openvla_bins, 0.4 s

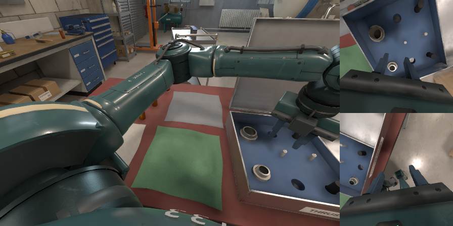R 413 200 142, 16 70 70, 44 58 -68, 68. L 302 66 362, 14 66 74, 70 46 -54, 42. Base. Head 43 40. Camera 414, 0 -77 -64

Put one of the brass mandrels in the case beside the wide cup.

128 128 128 128 128 128 157 77 103 157 127 113 115 98 128 128 128 128 128
